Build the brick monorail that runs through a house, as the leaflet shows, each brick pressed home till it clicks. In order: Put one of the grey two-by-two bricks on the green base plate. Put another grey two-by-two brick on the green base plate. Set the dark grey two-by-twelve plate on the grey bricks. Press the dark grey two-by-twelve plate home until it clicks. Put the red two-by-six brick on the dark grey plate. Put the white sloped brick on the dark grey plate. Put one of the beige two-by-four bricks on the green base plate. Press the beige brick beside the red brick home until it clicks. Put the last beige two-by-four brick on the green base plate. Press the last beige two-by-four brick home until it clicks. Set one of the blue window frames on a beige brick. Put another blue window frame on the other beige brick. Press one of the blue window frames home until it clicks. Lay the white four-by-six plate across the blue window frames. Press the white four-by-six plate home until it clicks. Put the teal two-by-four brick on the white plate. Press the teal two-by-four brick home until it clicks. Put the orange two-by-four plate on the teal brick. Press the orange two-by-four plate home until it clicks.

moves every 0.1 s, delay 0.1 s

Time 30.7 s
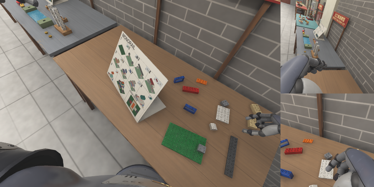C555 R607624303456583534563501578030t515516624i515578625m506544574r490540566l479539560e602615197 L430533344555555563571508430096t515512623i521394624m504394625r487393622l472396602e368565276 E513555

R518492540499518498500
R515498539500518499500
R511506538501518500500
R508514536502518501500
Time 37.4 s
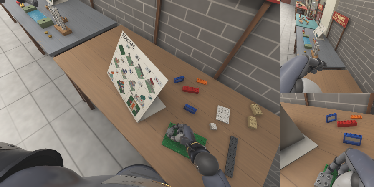C555 R537664305444577530549502587015t517526624i515567625m507545562r490543556l478541551e577625192 L430533344555555563571508430096t515512623i521394624m504394625r487393622l472396602e368565276 E513555

hold
R500500500t501523492i504478492
Ri504477492
Rt501523493
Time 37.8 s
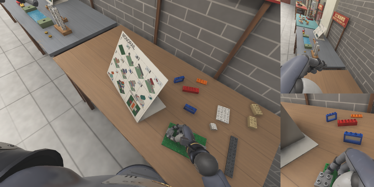C555 R537664305444577530549502587015t517526624i515567625m507545562r490543556l478541551e577625192 L430533344555555563571508430096t515512623i521394624m504394625r487393622l472396602e368565276 E513555

R500500500500499499500t500524492i504475491
R500502500502496498500t500525492
R500503500503492497500
R500504500502494498500t501523493i504476492
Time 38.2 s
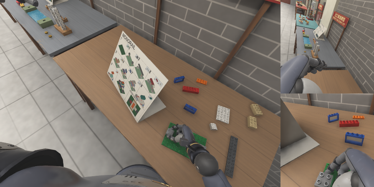C555 R537665305444578529544498590015t516526624i515566625m507545562r490543556l478541551e581624193 L430533344555555563571508430096t515512623i521394624m504394625r487393622l472396602e368565276 E513555

hold
R500502500t501522493i504478492
Rt501521494i504479493
R500501500t501520494
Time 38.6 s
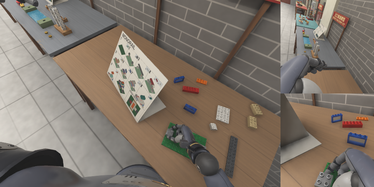C555 R537666305444578528542497591015t516526624i515567625m507545562r490543556l478541551e582624193 L430533344555555563571508430096t515512623i521394624m504394625r487393622l472396602e368565276 E513555

R500502500t501521494
Rt501522493i503478492
Rt501523493i503477492
R500501500t501524492i503476491
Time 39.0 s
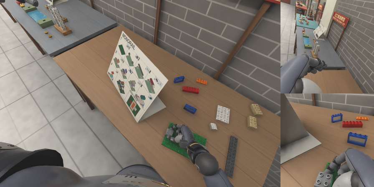C555 R537666305444578528542497591015t516526624i516567626m507545562r490543556l478541551e582624193 L430533344555555563571508430096t515512623i521394624m504394625r487393622l472396602e368565276 E513555

Rt501526491i503474490
R500501500i503473490
R500502499t502531488i504469487
Rt503538483i506462481
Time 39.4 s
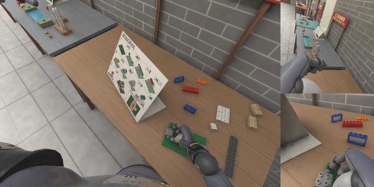C555 R537666305444578528542497591014t516527624i517567626m507545562r490543556l478541551e582624193 L430533344555555563571508430096t515512623i521394624m504394625r487393622l472396602e368565276 E513555

R500503500t503539482i506461480
R500505500
R500507500
R501510500
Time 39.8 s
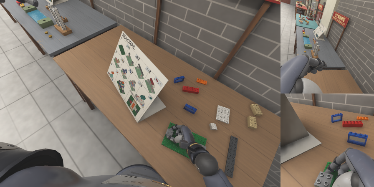C555 R537667305444578529542497591014t518527624i515566625m507545562r490543556l478541551e582624194 L430533344555555563571508430096t515512623i521394624m504394625r487393622l472396602e368565276 E513555

R501511500
R500511499
R500513499
hold
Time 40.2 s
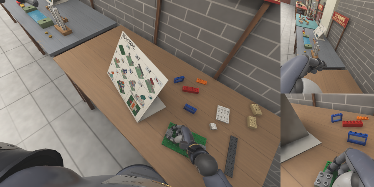C555 R537668305443577530542496591014t518527624i515566625m507545562r490543556l478541551e582624194 L430533344555555563571509430096t515512623i521394624m504394625r487393622l472396602e368565276 E513555

hold
R500508500
R500505500
R500505500
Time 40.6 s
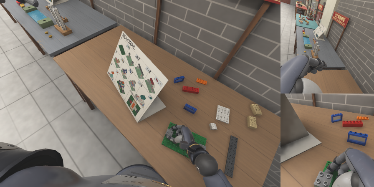C555 R537668305444577529542497591014t518526624i515566625m507545562r490543556l478541551e582624193 L430533344555555563571508430096t515512623i521394624m504394625r487393622l472396602e368565276 E513555

hold
hold
R500502500
R500499500t501531488i505470487
R500498500t501511497i502489497
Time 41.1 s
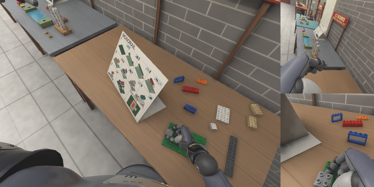C555 R537667305444578529542497591014t517526624i515566625m507545562r490543556l478541551e582624193 L430533344555555563571508430096t515512623i521394624m504394625r487393622l472396602e368565276 E513555

R500499500t501499500i500501500
Rt501498500i499502500
Rt500497500i499503500
Rt501497500i500503500
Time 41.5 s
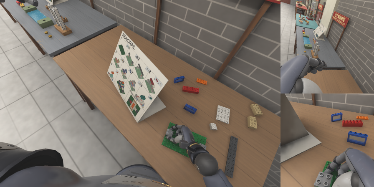C555 R537667305444578528542497591018t518524624i515569625m507545562r490543556l478541551e582624193 L430533344555555563571508430096t515512623i521394624m504394625r487393622l472396602e368565276 E513555

Rt499494500i500506500m500499505r500500503l500499502
Rt498496500i500504500m500499506r500499504l501498505
Rm500500506r500498507l500499504
Rt498500500m500500506
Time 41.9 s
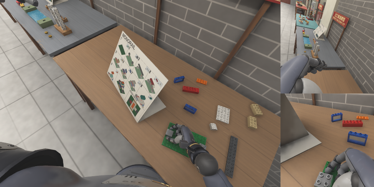C555 R537667305444578528542498591025t517519624i515574625m507544567r490542559l478540554e582624193 L430533344555555563571508430096t515512623i521394624m504394625r487393622l472396602e368565276 E513555

R500499500m500500505r500500503l500500502
R500495500m500499504r500500502
R500490500r500500502
R500486500m500500501l501500502
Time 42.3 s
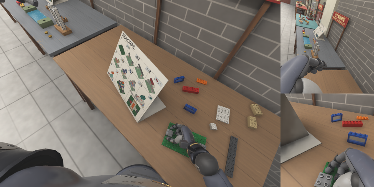C555 R537665305444578528542498591025t515519624i515574625m507544573r490541564l478540557e582624193 L430533344555555563571508430096t515512623i521394624m504394625r487393622l472396602e368565276 E513555

R500485500r500500502
R500486500
R500489500l500500501
Rl500499501
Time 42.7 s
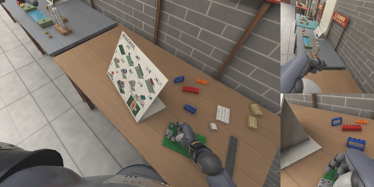C555 R537659305444578528542497591025t515519624i515574625m507544574r490541566l479540559e583624193 L430533344555555563571508430096t515512623i521394624m504394625r487393622l472396602e368565276 E513555

Rr500499500
R500500500
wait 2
Rt500497501i500505501
Rt499487502i499515502
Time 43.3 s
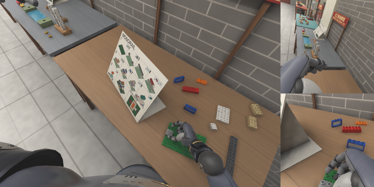C555 R537659305444578528542498591026t515518624i515575626m507544574r490540566l478539560e583624193 L430533344555555563571508430096t515512623i521394624m504394625r487393622l472396602e368565276 E513555

Rt500477501i500524500
Rt500474498i500525497
Rt501481497i501517497
hold
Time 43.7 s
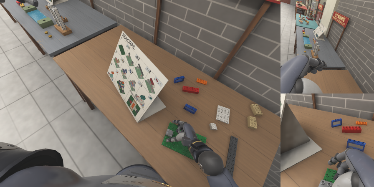C555 R537659305444578528542497591067t515492624i515603624m507544574r490540566l478539560e583624193 L430533344555555563571508430096t515512623i521394624m504394625r487393622l472396602e368565276 E513555

Rt500496499
hold
R500498501t500504501i500496501
R499490505t500511501i500488501
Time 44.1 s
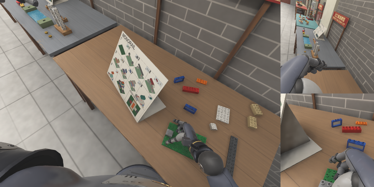C555 R537658305444578528542498591069t515489623i515602625m507544574r490540566l478539560e583624193 L430533344555555563571508430096t515512623i521394624m504394625r487393622l472396602e368565276 E513555

R498480511500499500500i500488500
R499469518499496498500t500512499e516505531
R501461522499492497500t500510494i500491489e527503545
R507459522498487496500t500513487i501488482e537495550
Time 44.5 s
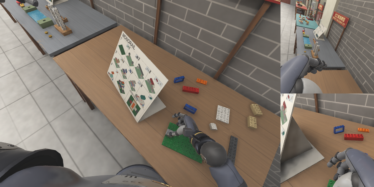C555 R537645312444579524536497593047t516504623i515588624m507544574r490540566l478539560e589626206 L430533344555555563571508430096t515512623i521394624m504394625r487393622l472396602e368565276 E513555

R514463519498483495500t500512484i500489484
R522469513498482494500t501510487i500497492
R527476507498482494500i500497498
R532483502499482494500t500503498
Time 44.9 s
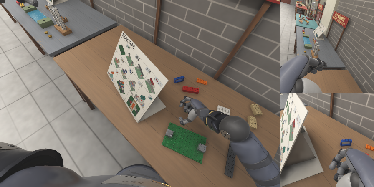C555 R546632317448585507511498599028t517517607i516577608m507544574r490540566l478539560e609616223 L430533344555555563571508430096t515512623i521394624m504394625r487393622l472396602e368565275 E513555

R535488498500482494500t500504499i500498499
R538493494500483495500t500509499i501494498m500500498r500501498l501501498
R540498491500483496500t500502500i500497500m499500500r500500499l501500500
R541502489500482496500t500504500i501494499m500500498r500501498l501501498e521469488
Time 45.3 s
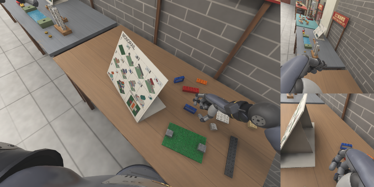C555 R563629314455589494484499599019t516524606i517572606m506544573r490540565l479539558e624599222 L430533344555555563571508430096t515512623i521394624m504394625r487393622l472396602e368565276 E513555

R541506487501482495500t500496501i500503501m500500502r500500501l500500501e515474488
R541510484501481495500e511478488
R540513483501481496500t500496500i499504501
R539516482502482497500
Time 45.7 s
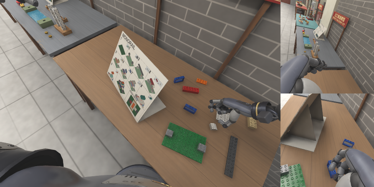C555 R581633307465592484457499590024t516520607i517574607m506544574r490540566l479539559e629589217 L430533344555555563571508430096t515512623i521394624m504394625r487393622l472396602e368565276 E513555

R537519480502482496500
R535522479502481496500
R532524478502481497500
R529527477502481497500
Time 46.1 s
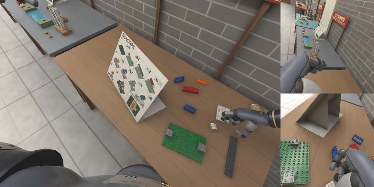C555 R597643298474594479434499575024t516520606i516574608m506544575r490540566l479539559e630587214 L430533344555555563571508430096t515512623i521394624m504394625r487393622l472396602e368565276 E513555

R527529477503481496500
R523532476503482496500
R519533476503484497500
R513528480502488498500
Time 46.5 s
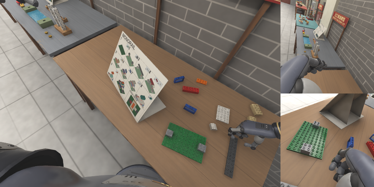C555 R608656287484596478417499555024t516520606i516574608m506544575r490540566l479539559e628589213 L430533344555556563571508430096t515512623i521394624m504394625r487393622l472396602e368565276 E513555

R508520486501492499500
R504510493
R501503498500499499500
R500500500
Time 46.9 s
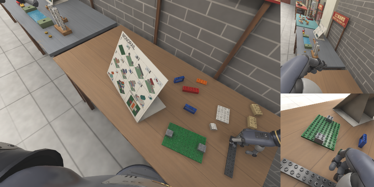C555 R610662283487597477413500549024t516520606i516574608m506544575r490540566l479539559e627591212 L430533344555556563571508430096t515512623i521394624m504394625r487393622l472396602e368565276 E513555

hold
hold
hold
R496501497
R492504493
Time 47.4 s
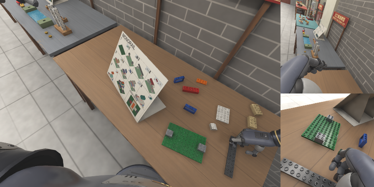C555 R609662283487597477413500549024t516520606i516574608m506544575r490540566l479539559e627591212 L430533344555556563571508430096t515512623i521394624m504394625r487393622l472396602e368565276 E513555

R491511492
R492517493
R495520495
R497520497
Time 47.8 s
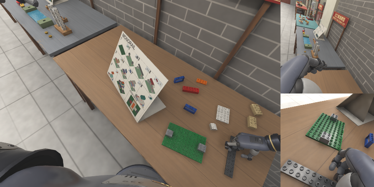C555 R606669280487597477413500549024t516520606i516574608m506544575r490540566l479539559e626593210 L430533344555555563571508430096t515512623i521394624m504394625r487393622l472396602e368565276 E513555

R499516499
R500510500
R500505500
hold
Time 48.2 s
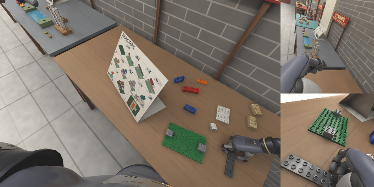C555 R606674280487597477413500549024t516520606i516574608m506544575r490540566l479539559e624596211 L430533344555556563571508430096t515512623i521394624m504394625r487393622l472396602e368565276 E513555

hold
Rt500503500i500496500
Rt501509500i501492500
Rt500502500i500498499m500500499r500500499
R500500500i500498500r500499500
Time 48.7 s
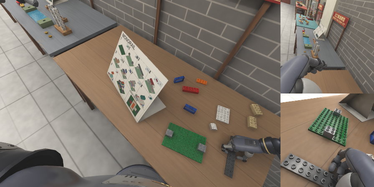C555 R606674280487597477413500549017t517524606i517569608m506544575r490540566l479539559e624596211 L430533344555556563571508430096t515512623i521394624m504394625r487393622l472396602e368565276 E513555

Rt500501500i500496500
Ri501496500r500500501
Rt501504500i501496500m500500501
Rt500500499i500499500r500501500
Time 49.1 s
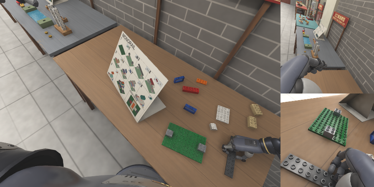C555 R606674280487597477413500549016t517524607i518567608m506544574r490540566l479539559e624596211 L430533344555555563571508430096t515512623i521394624m504394625r487393622l472396602e368565276 E513555

Rt500503499i500497499m500500499r500500498l500500499
Rm500500497r500500497l500500497
Rt500504499i500496498r500500497
Rt500505499i501495498m500500497r500500497
R500501500i501494498m500500497r500500497l501501498
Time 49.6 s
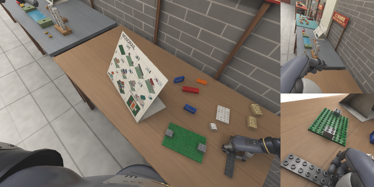C555 R606674280487597477413500549015t517525606i517567608m506544571r490540563l478539557e624596211 L430533344555555563571508430096t515512623i521394624m504394625r487393622l472396602e368565276 E513555

Rm500500497r500500497l501501498
Rt500505498m500500497r500500497l501501498
hold
Rm500500497r500501497l500500498
hold
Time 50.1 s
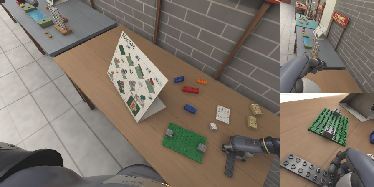C555 R606674280487597477413500549015t517525607i517567608m507544567r490540559l479541554e624596211 L430533344555555563571508430096t515512623i521394624m504394625r487393622l472396602e368565276 E513555

Rm500500497l500500498
R500499500
R500491500m500501498r500501499l500501499
R499481501500501500500
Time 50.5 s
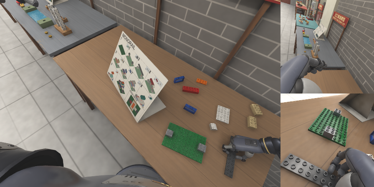C555 R606672280487597477413500549015t517525607i517567608m507544564r490541557l478541552e625595211 L430533344555556563571508430096t515512623i521394624m504394625r487393622l472396602e368565276 E513555

R495472506500506501500
R488468513499511501500i501493497r499501499l500501499
R482470521498515502500
R478476527498517502500
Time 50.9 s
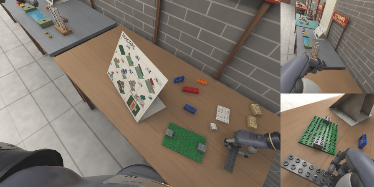C555 R601660285483596478421500562016t517525607i517567608m506545563r490542556l478542551e627590209 L430533344555555563571508430096t515512623i521394624m504394625r487393622l472396602e368565276 E513555

R476481530498518502500
R474485529498518503500
R474488527499519503500
R474491523499519502500
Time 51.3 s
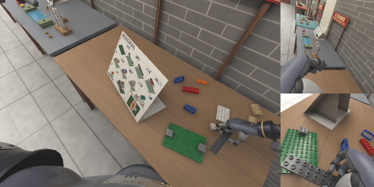C555 R590652298474595482441499581016t517525607i517567608m506545563r490542556l478542551e626593212 L430533344555556563571508430096t515512623i521394624m504394625r487393622l472396602e368565276 E513555

R475494519499518501500
R476496516500518500500
R476498511501519500500
R477500507501519500500
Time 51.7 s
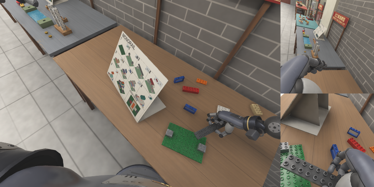C555 R579651306469595489466500594016t517525607i517567608m506545563r490542556l478542551e625596213 L430533344555556563571508430096t515512623i521394624m504394625r487393622l472396602e368565275 E513555

R478501503500518499500
R478502500500518499500
R478504497501519499500
R478505494501519498500
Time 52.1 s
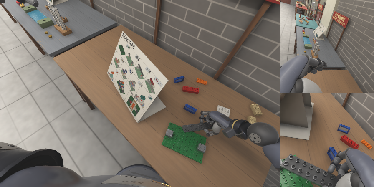C555 R569652306468595499493499600016t517525607i517567608m506545563r490542556l478542551e618605209 L430533344555556563571508430096t515512623i521394624m504394625r487393622l472396602e368565276 E513555

R479506491500518497500
R480508489500518497500
R481510487500519497500
R482513485499518497500
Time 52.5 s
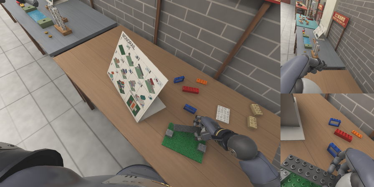C555 R560655302473596507521499598016t517525607i517567608m506545563r490542556l478542551e600618201 L430533344555556563571508430096t515512623i521394624m504394625r487393622l472396602e368565276 E513555

R484516484499517498500
R487517486500516498500
R491517490500512498500
R495515494500508499500
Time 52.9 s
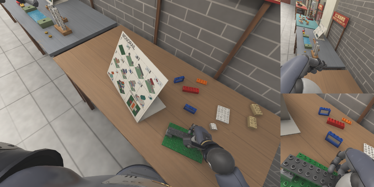C555 R554662296477597512543499590016t517525607i517567608m506545563r490542556l478542551e582624192 L430533344555555563571508430096t515512623i521394624m504394625r487393622l472396602e368565276 E513555

R499508498
hold
hold
R500500500
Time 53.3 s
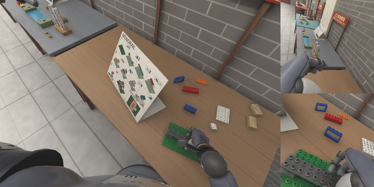C555 R554664296478597513546498589016t517525607i517567608m506545563r490542556l478542551e579624191 L430533344555555563571508430096t515512623i521394624m504394625r487393622l472396602e368565276 E513555

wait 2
R501503501500499503500
R501504502500498505500
R502503502500498504500
R501503500
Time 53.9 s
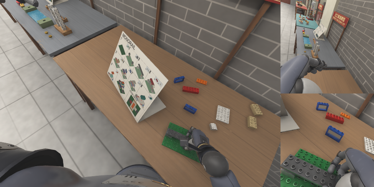C555 R554665296473596513544501590016t517525607i517567608m506545563r490542556l478542551e582623191 L430533344555555563571508430096t515512623i521394624m504394625r487393622l472396602e368565276 E513555

hold
R499502500
hold
R500501500
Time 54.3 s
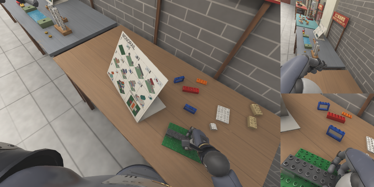C555 R554666297473595512544501590016t517525607i517567608m506545563r490542556l478542551e582623191 L430533344555555563571508430096t515512623i521394624m504394625r487393622l472396602e368565276 E513555

R501501500
hold
R500501500
hold
R500502499
hold
R500503499
hold
R500504500
